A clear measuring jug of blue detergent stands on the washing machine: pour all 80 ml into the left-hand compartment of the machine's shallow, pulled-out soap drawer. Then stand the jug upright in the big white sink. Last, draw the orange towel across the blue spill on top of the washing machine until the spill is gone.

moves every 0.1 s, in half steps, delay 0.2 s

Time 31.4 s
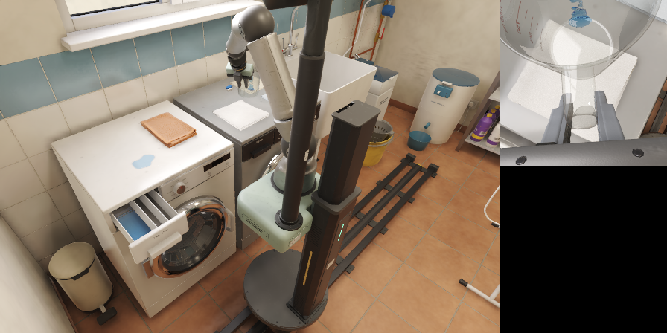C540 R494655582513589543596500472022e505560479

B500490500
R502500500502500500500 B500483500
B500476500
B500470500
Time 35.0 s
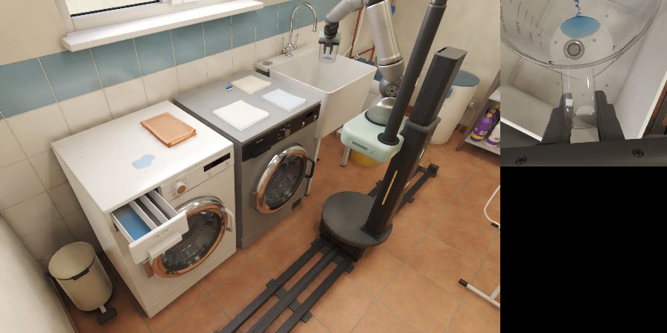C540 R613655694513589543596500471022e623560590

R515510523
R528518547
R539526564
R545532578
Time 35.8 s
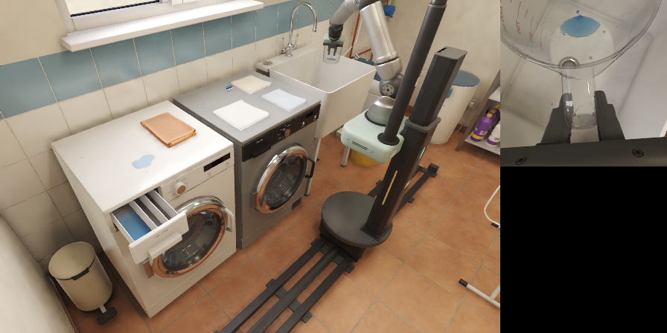C540 R627666717513589543596500471022e623570613

R539572564
R532582551
R524590539
R515598527
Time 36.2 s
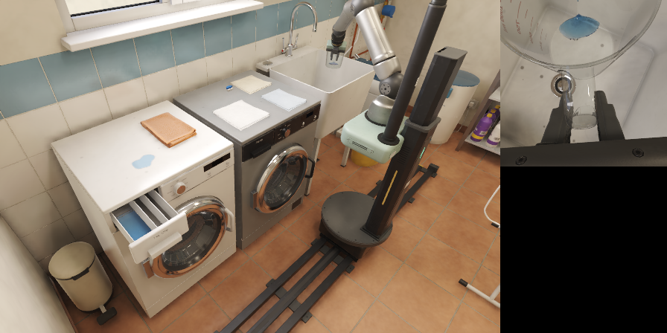C540 R636682731513589543596500471022e626582629

R509602516
R504602508502498500500
R500604502
R500604498
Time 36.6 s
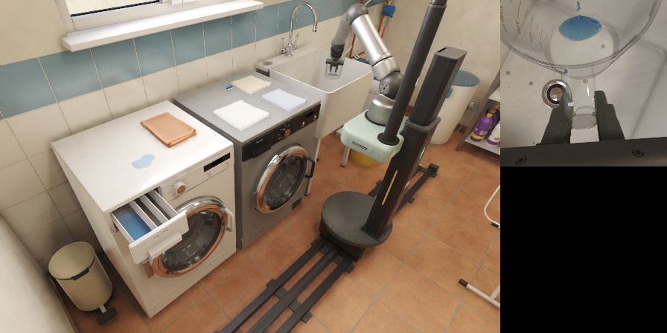C540 R639705736513589543596500472022e626595641

R498602498
R500602500
R500604500
R500602498
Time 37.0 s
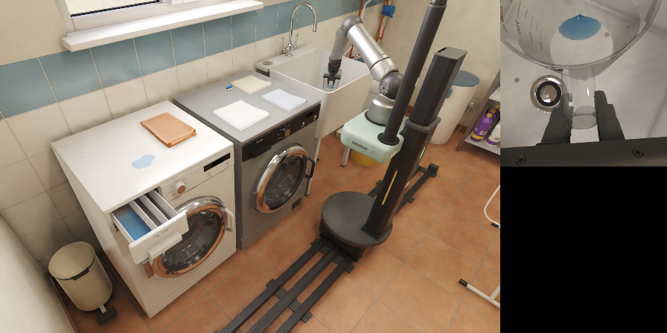C540 R639728736513589543596500472022e625610649

R500596498
R500578500
R500556500
R500536498
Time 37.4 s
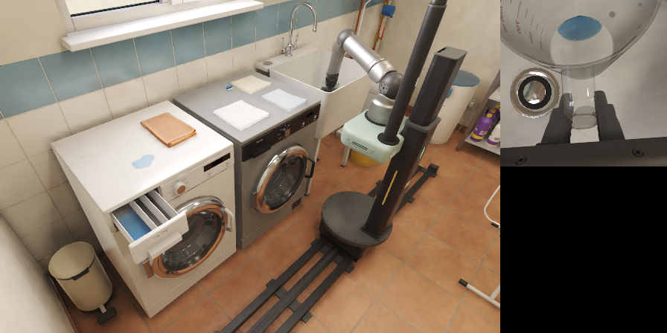C540 R639750736513589544596500472022e625627654

R500522500
R500510500
R500502500
hold
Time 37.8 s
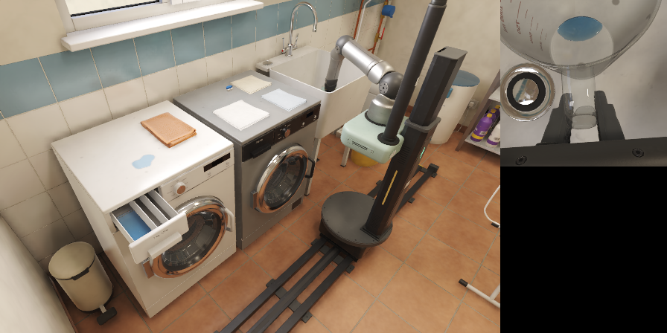C540 R639755736513589544596500472022e625632655

hold
R500502500498500500533
hold
R500500500500500500500
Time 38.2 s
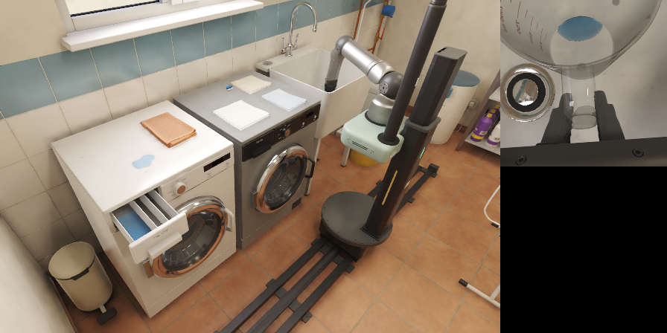C540 R639755735513589543596500472039e625632655

hold
R500496498
R500488496
R498472492
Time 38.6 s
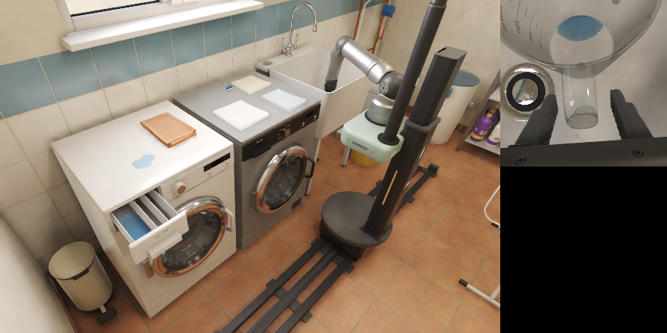C540 R639755735513589543596500472055e625632655

R493448484
R489428476
R487414475500496500500
R481408475500492500500
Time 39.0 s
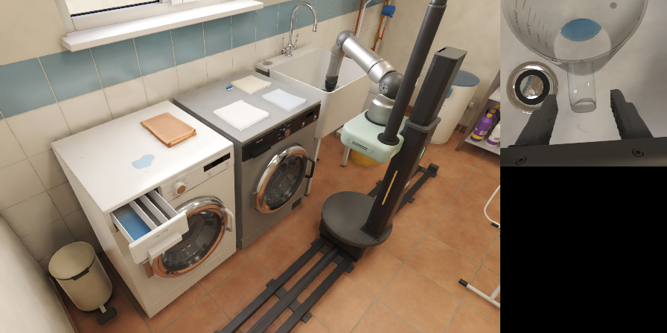C540 R637744732513589544596500472055e623620652

R475406477500490500500
R471406479498488500500
R471408479498488500500
R469408477498486498500
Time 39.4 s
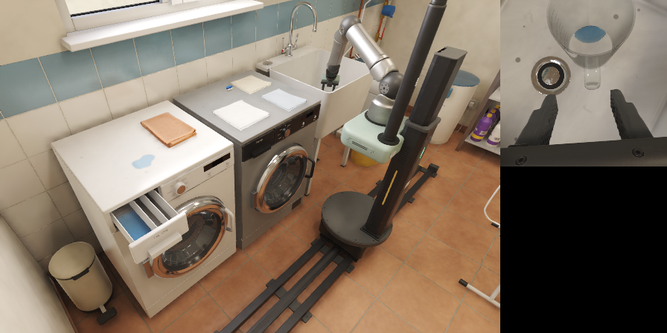C540 R632723727509589545598500479055e624601643

R467410475500484498500
R463412472500484500500
R458416466498482500500
R452418460498480500500
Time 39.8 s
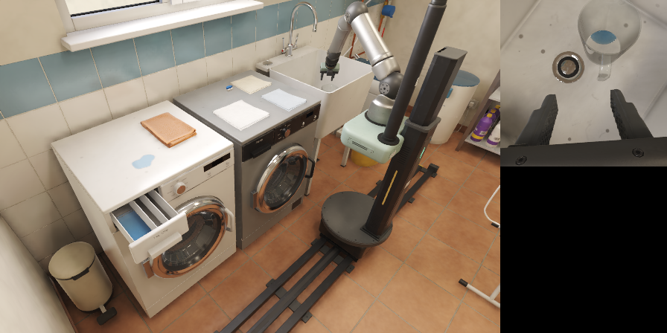C540 R625703721504589545600500491055e625585632

R450424456498480500500
R448428454498480500500
R446430452498480500500
R442432448496478500500
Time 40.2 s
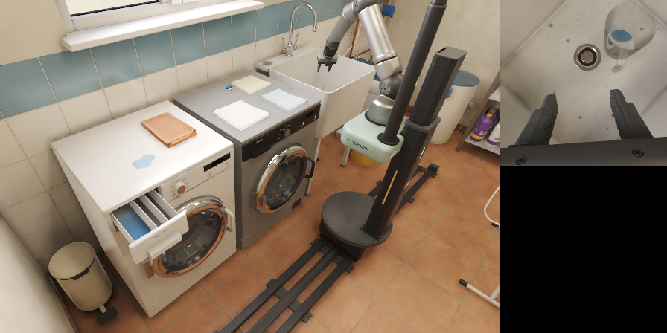C540 R614686711497590544600500507055e627572619

R440438447496476500500
R438442447498476500500
R433448443498476500500
R429456439498476500500
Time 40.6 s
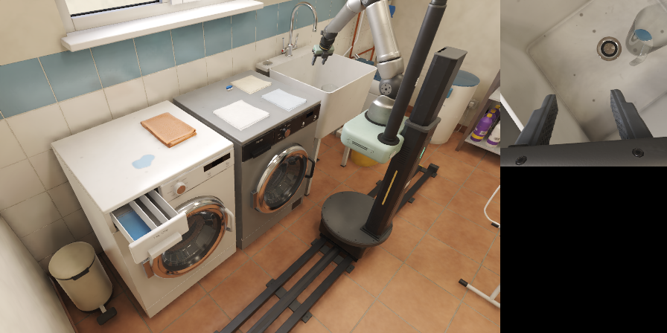C540 R602673701491590542597500522055e630565610

R427464439498476500500
R425472437500476500503
R421480435500476500500
R421486435500476500500
